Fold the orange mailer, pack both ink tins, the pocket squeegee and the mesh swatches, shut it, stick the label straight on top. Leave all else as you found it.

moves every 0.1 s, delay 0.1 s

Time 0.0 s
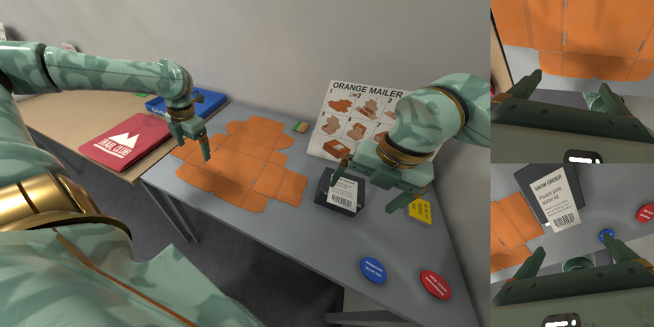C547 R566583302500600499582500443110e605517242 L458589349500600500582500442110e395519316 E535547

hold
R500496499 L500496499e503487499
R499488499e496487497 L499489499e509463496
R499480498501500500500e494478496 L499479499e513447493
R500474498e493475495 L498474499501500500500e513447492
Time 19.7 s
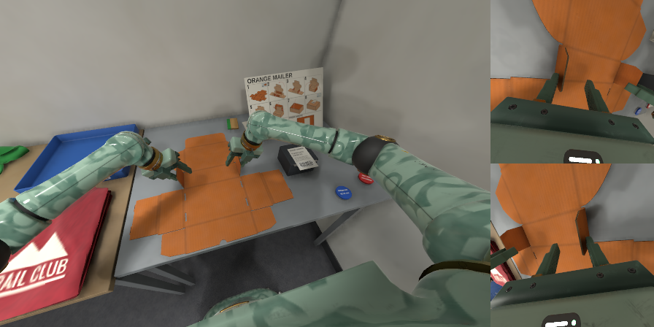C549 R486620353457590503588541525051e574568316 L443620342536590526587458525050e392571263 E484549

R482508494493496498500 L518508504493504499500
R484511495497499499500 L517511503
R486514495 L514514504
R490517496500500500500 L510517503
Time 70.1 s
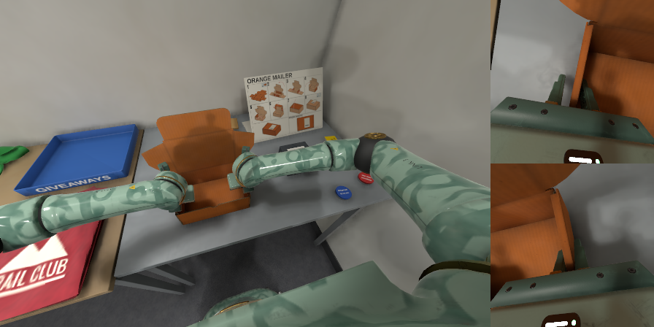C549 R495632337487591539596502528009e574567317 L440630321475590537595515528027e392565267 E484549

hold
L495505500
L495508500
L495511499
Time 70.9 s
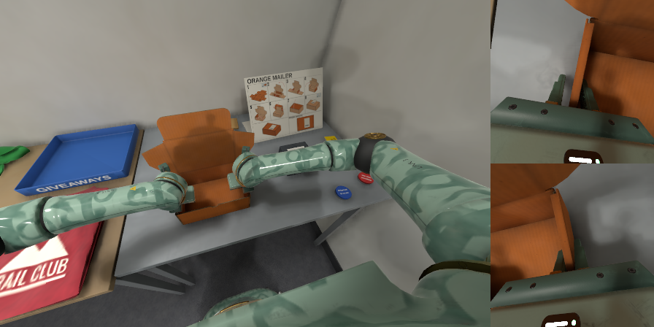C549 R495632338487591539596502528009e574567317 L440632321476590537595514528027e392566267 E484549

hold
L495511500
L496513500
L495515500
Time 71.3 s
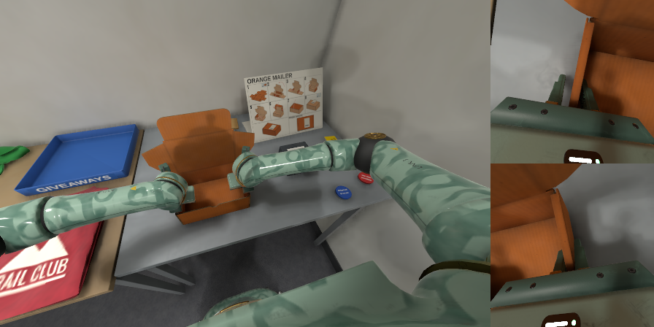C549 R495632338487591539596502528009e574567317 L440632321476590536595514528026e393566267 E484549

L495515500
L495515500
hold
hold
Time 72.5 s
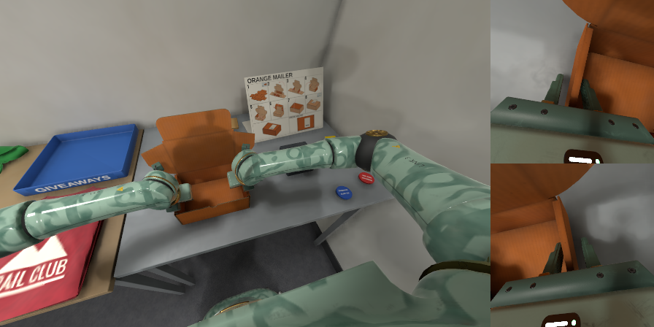C549 R496628337489592539596500528034e574566317 L442628321488592538596501529034e389565263 E484549

R507451488482501495500 L502452487482500495500
R510453487481501494500 L498453485481500495500
R524464489480500494500 L483464481480499495500
R541477492481500495500 L468476479481503496500
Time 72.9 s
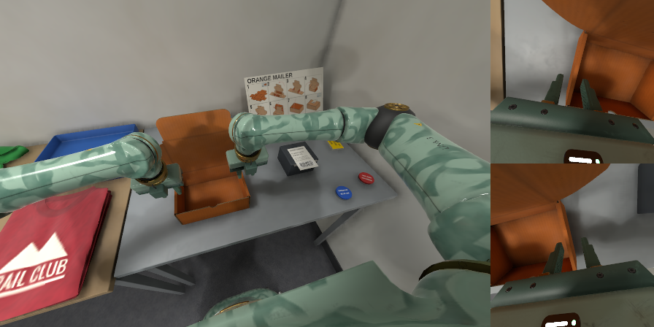C549 R500608332496599515596500528034e574552321 L442609315496599515596500528034e386552265 E484549

R550490499488500497500 L466482488487522498500
R552499504 L472483499494541500496
R553503506498500499500 L475483505498550501500
R552503506 L475482506499552501500
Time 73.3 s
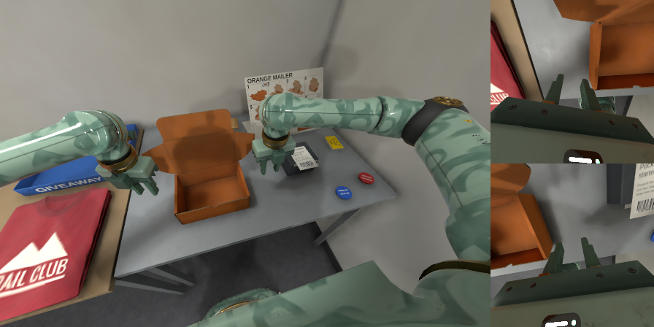C549 R521605333500600501596500528034e590547317 L429601312500600501599500488030e380546259 E484549

R551503506 L476482506499553500500
R551503506 L476483506499553500500
R552502506 L476483506499552501500
R552503506500500499540 L477484506500549501500
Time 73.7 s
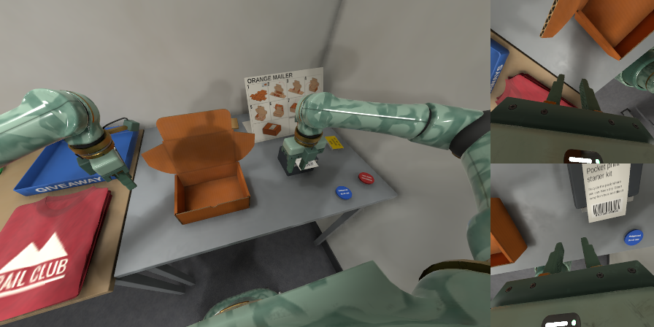C549 R546606337500600500596500528034e611546303 L417592315500600500553500415030e377546255 E484549

R551503506500500499540 L486490503500531501500
R551503506500500500540 L495497500500511500500
R552503506 L500500500
R551502506
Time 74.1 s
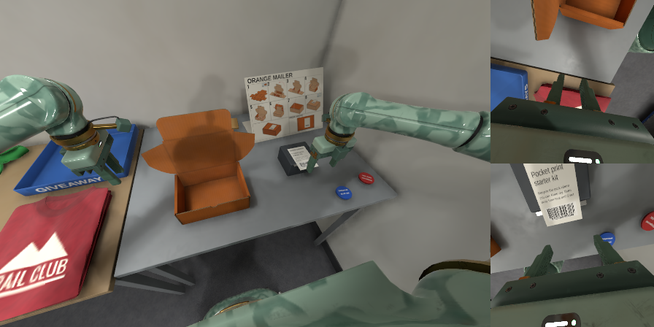C549 R568608340500600501596500528079e622544291 L413590315500600500528500404030e377546254 E484549

R551502506499501499500
R551503506
R551504506
R550504507
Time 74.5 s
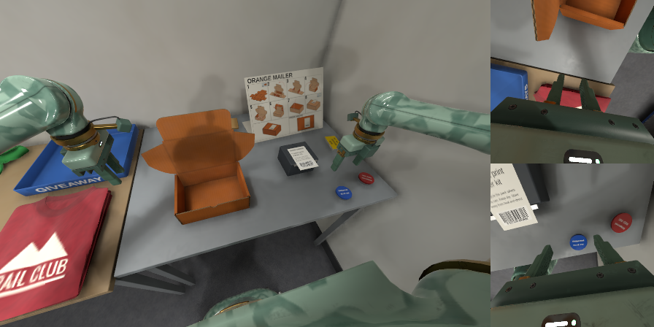C549 R588609343500600500596500528079e627542284 L413590316500600500528500404030e377546254 E484549

R550505506
R551506506
R551506506500500500500
R546505506
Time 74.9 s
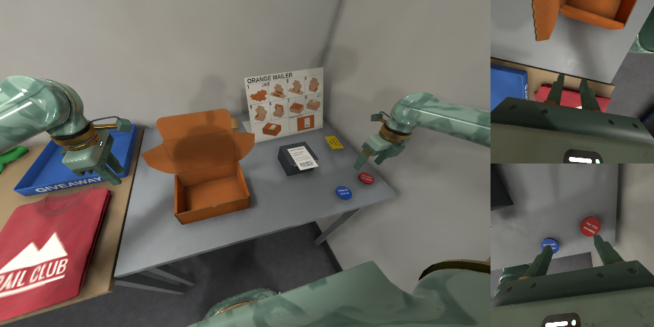C549 R610611346500600500596500528079e630541278 L413590316500600500528500404030e377546254 E484549

R529503503
R510501501
hold
hold
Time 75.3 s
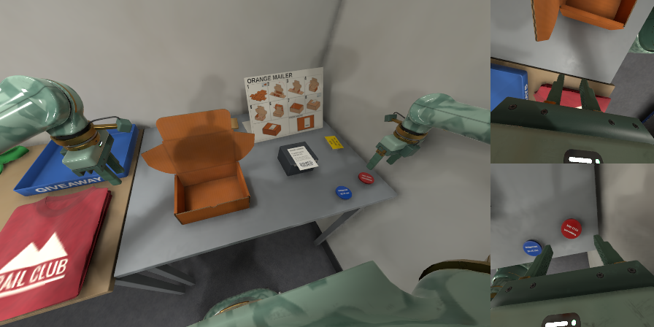C549 R620613347500600500596500528079e630541277 L413590316500600500528500404030e377546254 E484549

R499516500500500500496
R500532499
R500539499
R500538499
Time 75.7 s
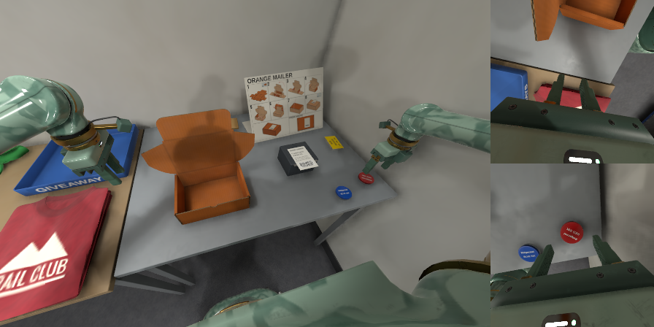C549 R620622347500600500596500528075e630543279 L413590316500600500528500404030e377546254 E484549

R500531499501501500500
R501522499
R500512500
R500505500
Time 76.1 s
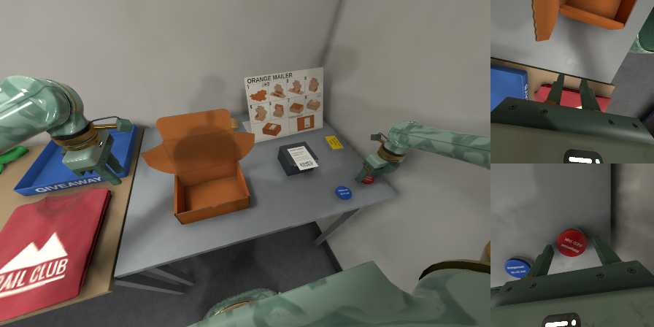C549 R620634347500600500596500527075e628547282 L413590316500600500528500404030e377546254 E484549

hold
hold
R500500499500500500475
hold
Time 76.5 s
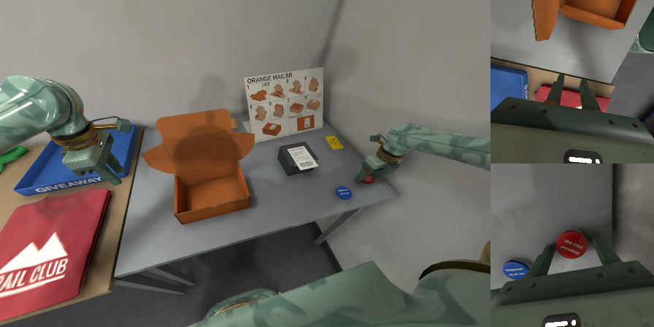C549 R620635347500600501596500527074e627547282 L413590316500600500528500404030e377546254 E484549

hold
R500499500500500500492
hold
R500495500
R500488500
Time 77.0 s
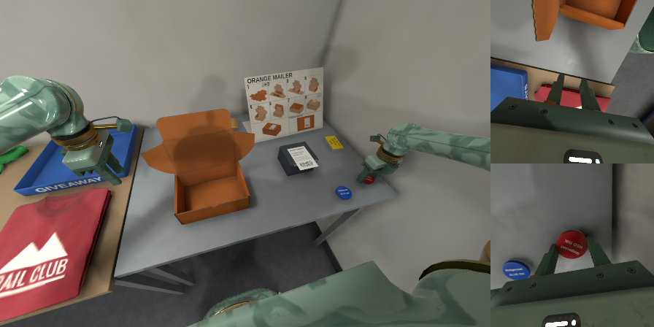C549 R620635347500600500596500527055e627547282 L413590316500600500528500404030e377546254 E484549

R500470500
R499456499
R499468498
R500488499
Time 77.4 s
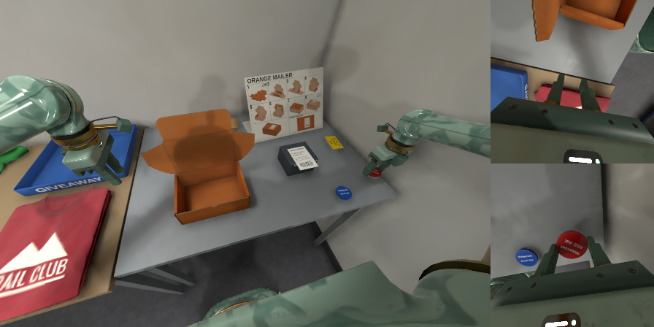C549 R620621347500600501596500527055e630543279 L413590316500600500528500404030e377546255 E484549

hold
hold
R488481498
R473465496
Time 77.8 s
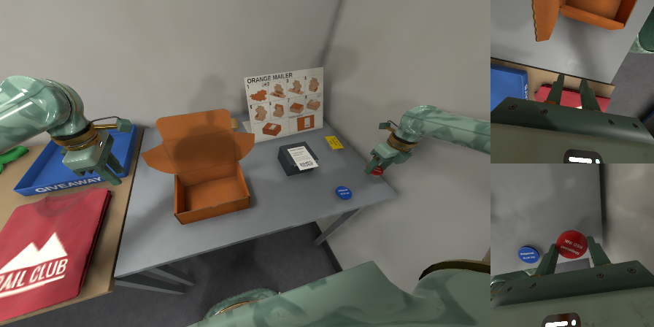C549 R619620347500600500596500527055e630543278 L413590315500600500528500404030e377546254 E484549

R459470494
R449484493
R445494493
R444498492500500500500e492503517
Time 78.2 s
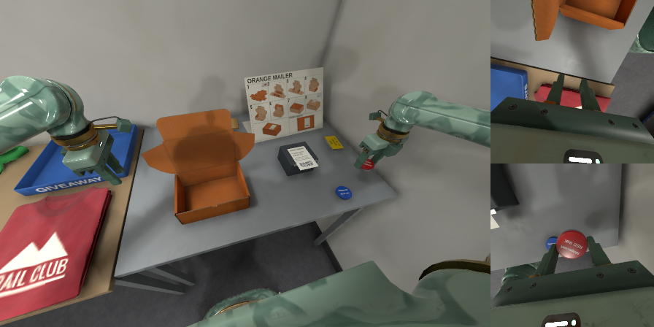C549 R601609344500600501596499527055e630541278 L413590316500600500528500404030e377546254 E484549

R443499491
R443499492
R444500492
R444499492
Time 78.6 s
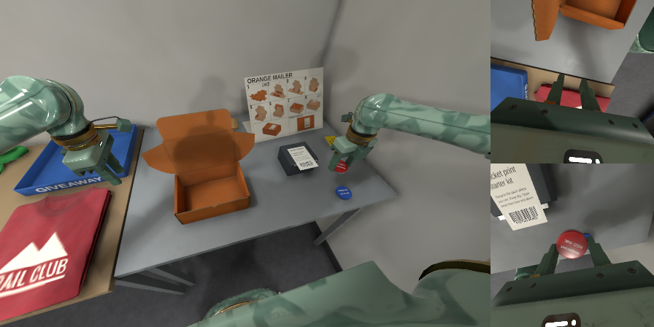C549 R577609341501600500596499526055e626543286 L413590316500600500528500404030e377546254 E484549

R444499492
R444499492
R444499492
R445499492e468504530
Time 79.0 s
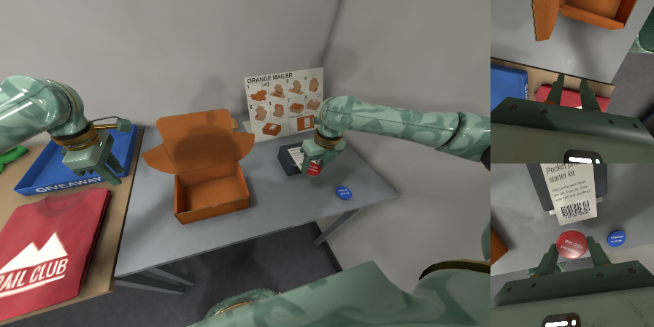C549 R553609337501600500596499527055e616547298 L413590316500600500528500404030e377546254 E484549

R445499492e464501530
R445499492501500500500
R444499492
R444499493
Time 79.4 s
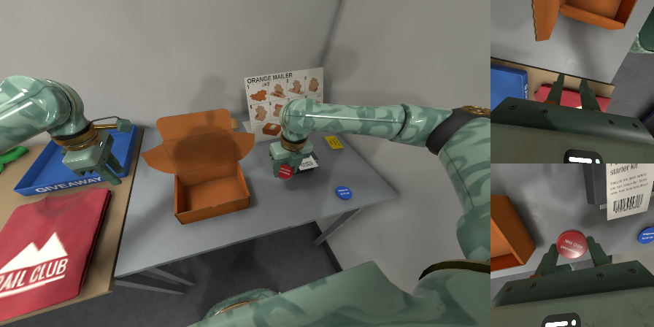C549 R526609333501600500596499526055e595548314 L413590316500600500528500404030e377546254 E484549

R444500495
R444500498
R444502501
R445503504
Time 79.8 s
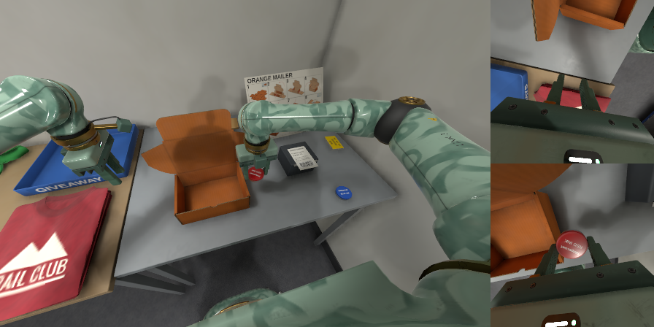C549 R504609331502600500596499527055e578548321 L413590316500600500528500404030e377546254 E484549

R445504507
R449505509
R469503506
R490501502
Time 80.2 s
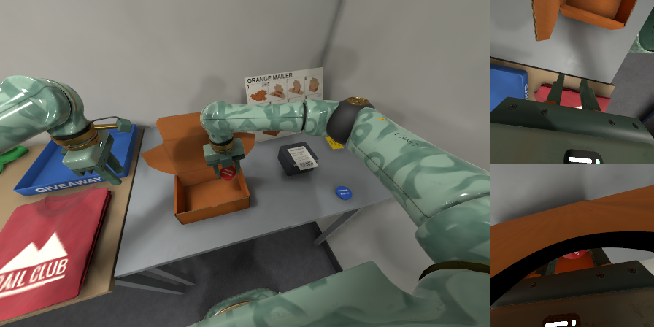C549 R482611334502600500596498526055e553550323 L413590316500600500528500404030e377546254 E484549

hold
hold
R500499500
R500499500
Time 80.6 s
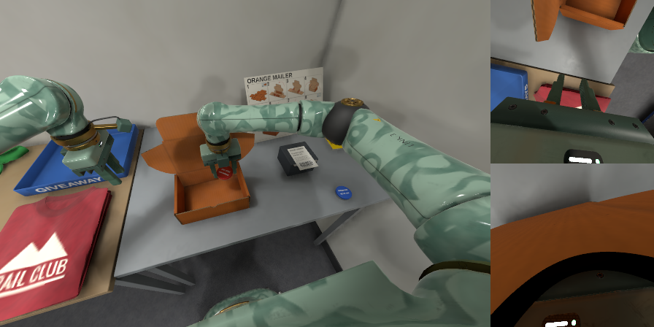C549 R481611334501600500596499526055e552550323 L413590316500600500528500404030e377546254 E484549

hold
R501499501
hold
hold
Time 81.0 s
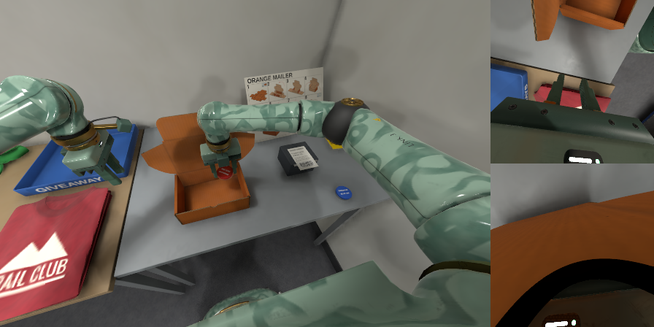C549 R481611335501600500596499527055e552550323 L413590316500600500528500404030e377546254 E484549

R501499499
hold
R500509499
R499528499e499522495
R499541498
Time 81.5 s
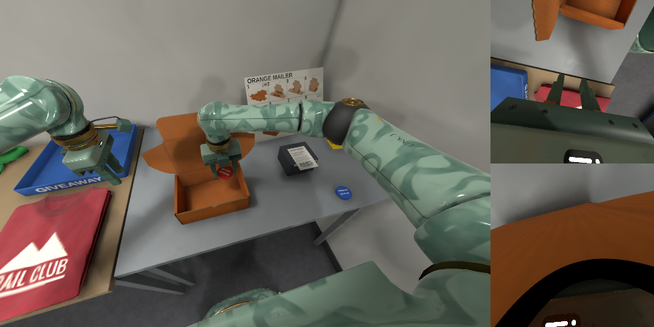C549 R481612335501600500596499527055e552551323 L413590316500600500528500404030e377546254 E484549

R499544497
R500538498
R500527499
R500515499
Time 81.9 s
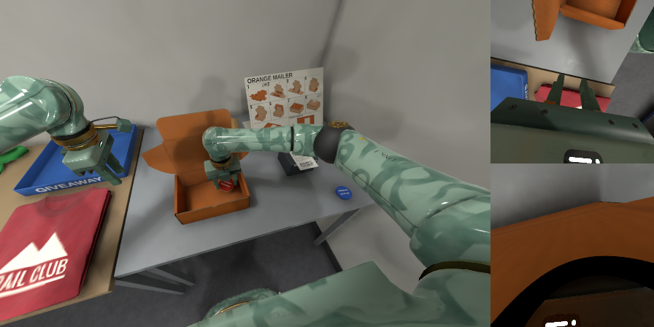C549 R481630334501600500596499526055e551563319 L413590316500600500528500404030e377546254 E484549

R500506499
R501502499500499500512
hold
R500501500500500500500
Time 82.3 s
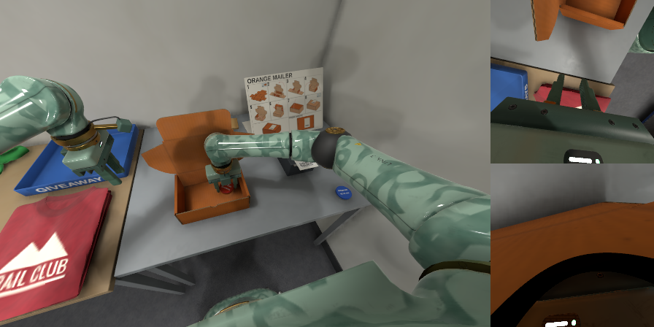C549 R481634334500600500596500527066e550565318 L413590316500600500528500404030e377546254 E484549

hold
hold
hold
R500476500
R501452499
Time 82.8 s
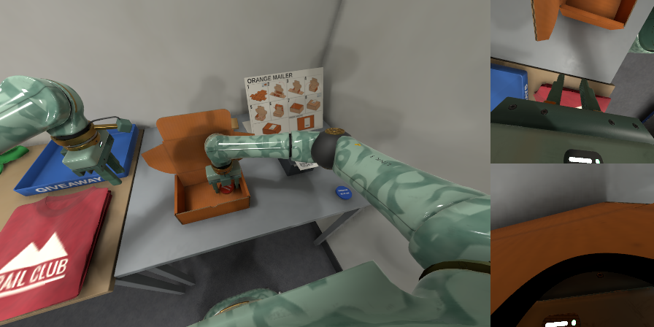C549 R481634334500600500596500527067e551563319 L413590316500600500528500404030e377546254 E484549

R507444497
R516449495
R531464491
R545479488
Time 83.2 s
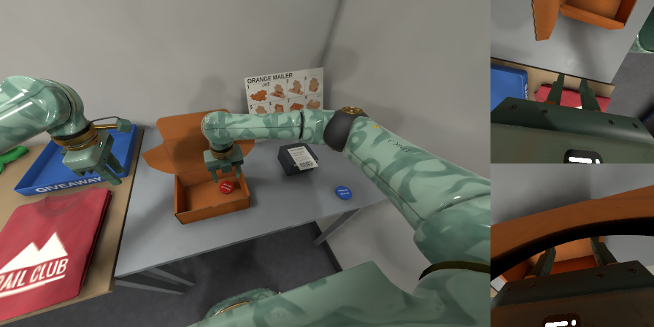C549 R484614333500600500596500527067e556553322 L413590316500600500528500404030e377546254 E484549

R553490487
R556497488499500500512
R557500492
R557500495
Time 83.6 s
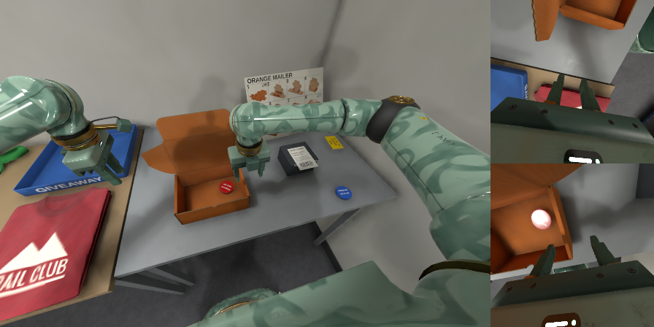C549 R505608328499600501596500527071e577548321 L413590316500600500528500404030e377546254 E484549

R557500497
R558501499
R558501500
R558501500
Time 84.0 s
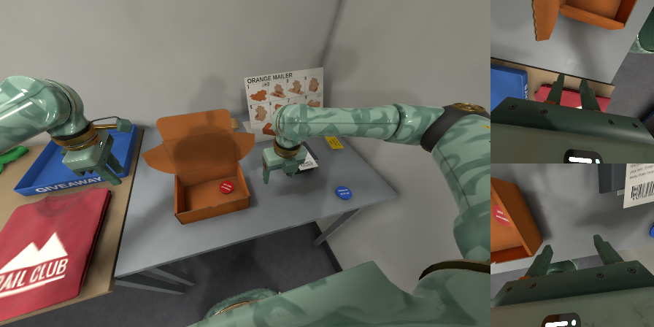C549 R532608328499600501596501527079e605547308 L413590316500600500528500404030e377546254 E484549

R557500500
R557500501
R556502501
R556505500499501499500
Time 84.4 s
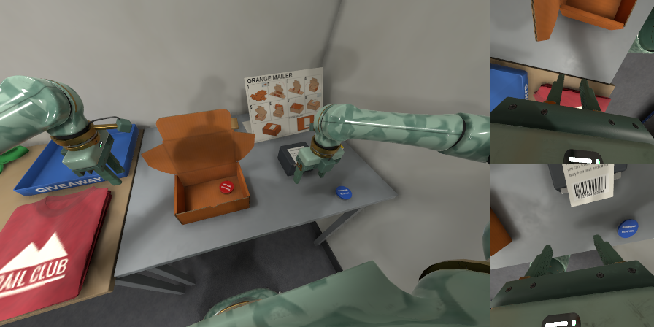C549 R553609329499600501596500527079e618545296 L413590316500600500528500404030e377546254 E484549

R555509500
R554513501
R553516501
R549520500
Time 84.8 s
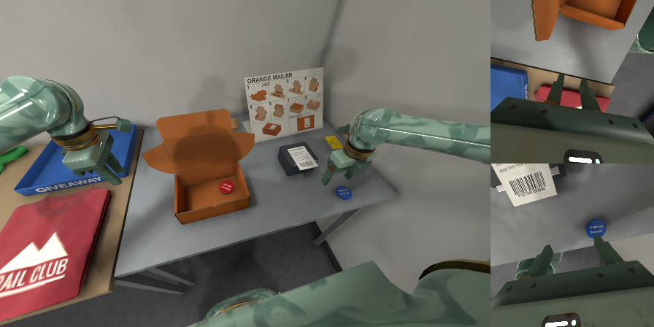C549 R577613330500600500596500526079e629542281 L413590316500600500528500404030e377546254 E484549

R531529500
R511534500
R501523500
hold
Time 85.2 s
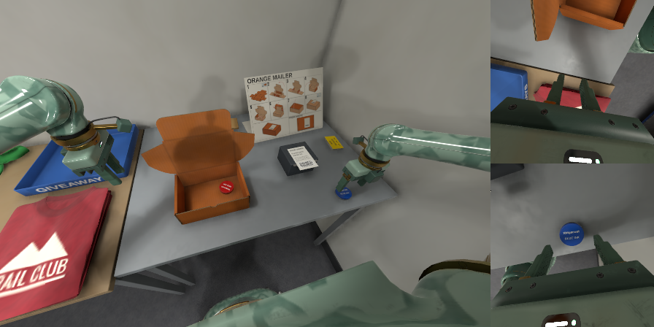C549 R591625330500600500596500526079e631542276 L413590316500600500528500404030e377546254 E484549

R499500499
hold
hold
hold
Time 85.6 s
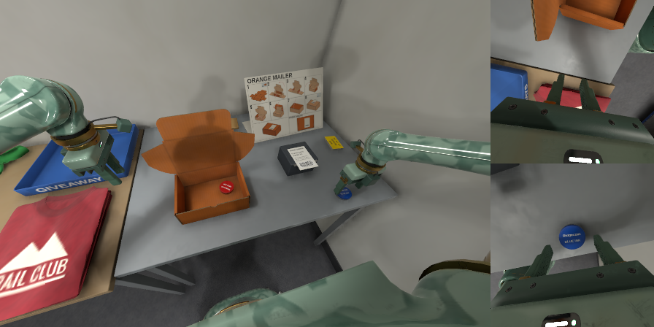C549 R591627330500600500596500526079e631542277 L413590316500600500528500404030e377546254 E484549

R501514499500499500496
R502526499
R502521500
R501508500
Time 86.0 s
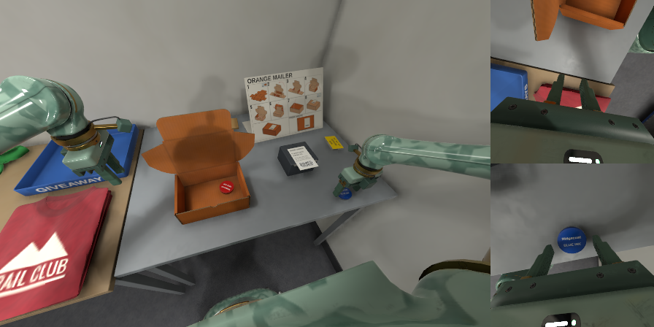C549 R591633330500600500596500527075e630544278 L413590316500600500528500404030e377546254 E484549

R500501499
hold
hold
R500500500500500500475
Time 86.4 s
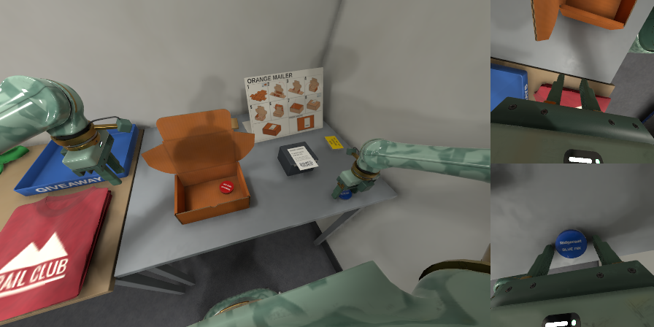C549 R591635330500600500596500527075e629545279 L413590316500600500528500404030e377546254 E484549

hold
hold
R500499500500500500492
hold
R500495500
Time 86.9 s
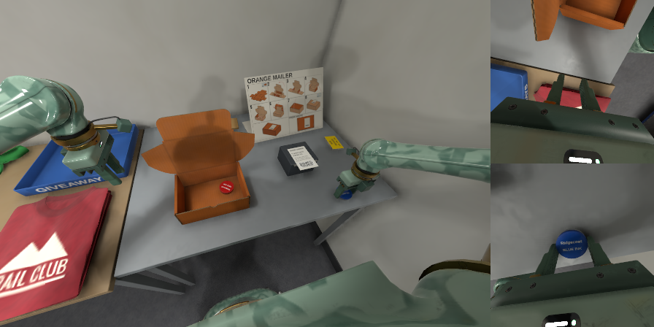C549 R591635330500600500596500527054e629545279 L413590316500600500528500404030e377546254 E484549

R499488499
R499471499
R500458500
R500468500
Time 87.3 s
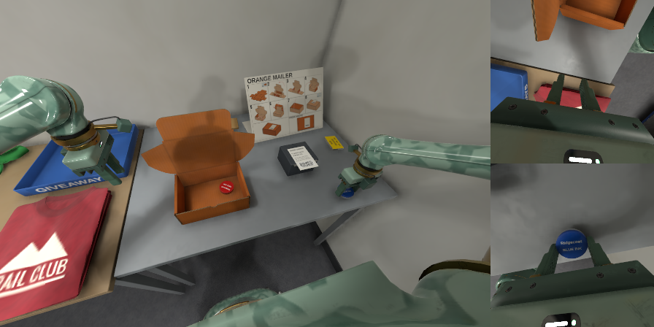C549 R591629330500600500596500527054e630543277 L413590316500600500528500404030e377546254 E484549

hold
hold
hold
R500499499
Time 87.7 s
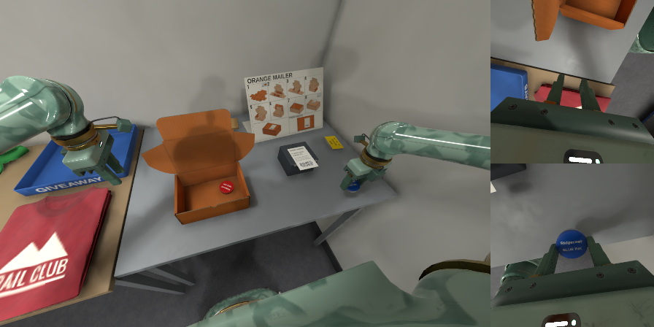C549 R591621330500600500596500527054e631541275 L413590316500600500528500404030e377546254 E484549

hold
R500499499
hold
hold
R488481499
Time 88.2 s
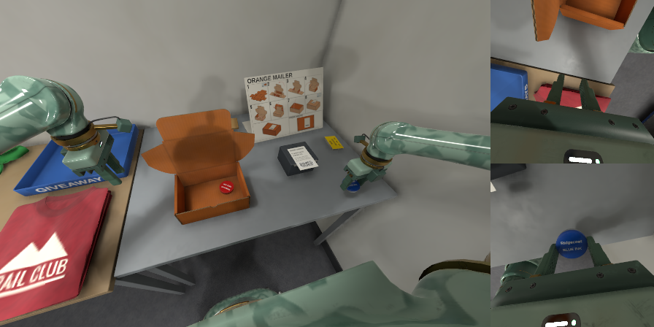C549 R591621330500600500596500527054e631541274 L413590316500600500528500404030e377546254 E484549

R475465498
R461469498
R451483499500501500500
R446493499
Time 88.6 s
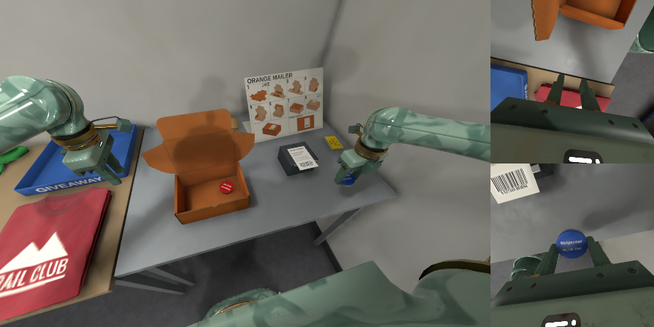C549 R579610329500600500596499527054e630541277 L413590316500600500528500404030e377546255 E484549

R445498498e478508537
R445499498e474507538
R445498498
R445499497
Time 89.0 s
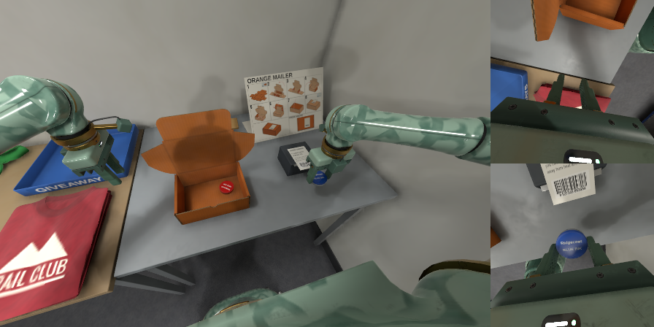C549 R555609328501600500596499526054e621545293 L413590316500600500528500404030e377547254 E484549

R445499498501499501500
R445499498
R446498498
R446498497
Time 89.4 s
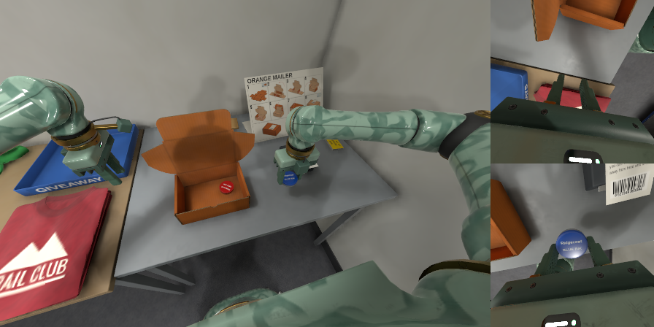C549 R531609327501600500596499527054e604548308 L413590316500600500528500404030e377546254 E484549

R445499496
R445500495
R446501493
R447502490
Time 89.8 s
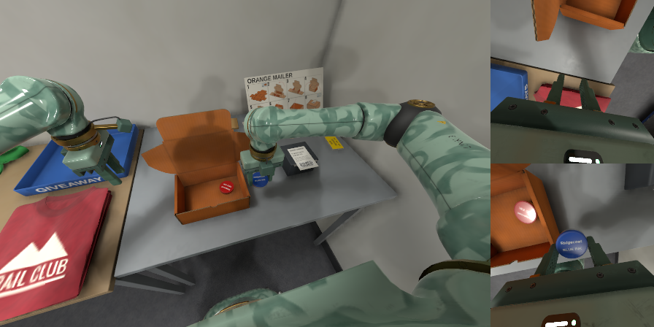C549 R508609325501600500596499527054e583549319 L413590316500600500528500404030e377546254 E484549

R447504488
R448505487
R451505487e452507500
R470502492501500501500e470506498
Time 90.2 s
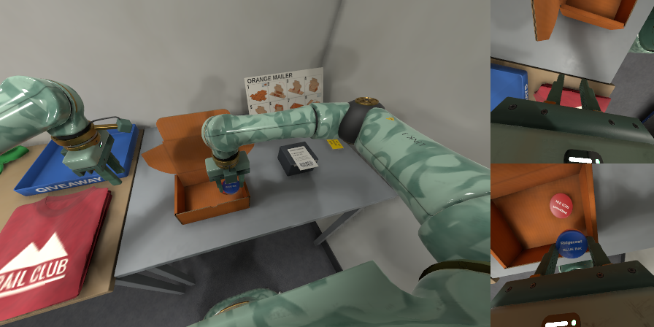C549 R483611319501600500596499527054e555551323 L413590316500600500528500404030e377546254 E484549

R490500497
hold
hold
hold
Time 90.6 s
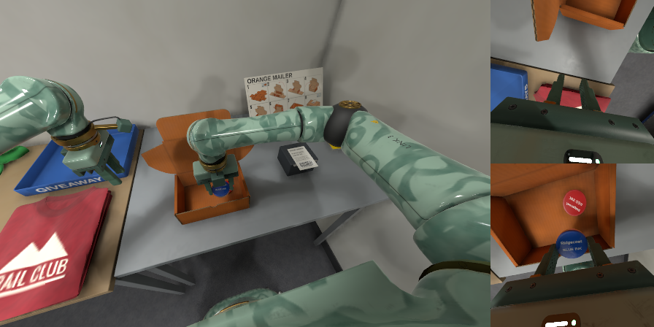C549 R480611318500600500596500527054e552551322 L413590316500600500528500404030e377547254 E484549

hold
R500500500
hold
R500500500
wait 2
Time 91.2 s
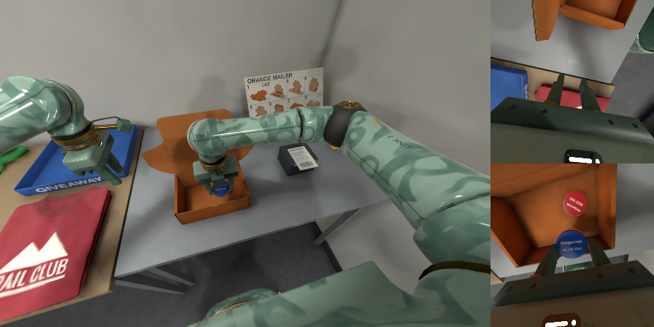C549 R480611318500600500596500527054e552552322 L413590316500600500528500404030e377547254 E484549

R502518500
R503537499
R503546499
R502543499500500500500
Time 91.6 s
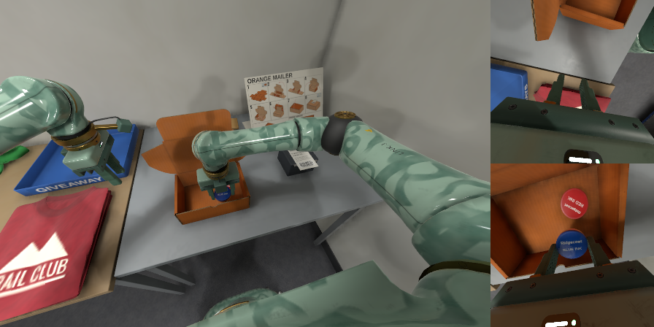C549 R480622318500600500596500527054e552557321 L413590316500600500528500404030e377547254 E484549

R501532499
R501520499
R501510499
R500503499500500500513
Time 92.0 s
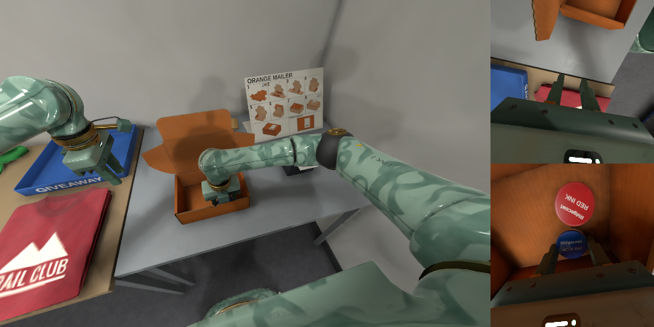C549 R481634318500600500596500527055e552566318 L413590316500600500528500404030e377547254 E484549

R500502499
hold
hold
hold
hold
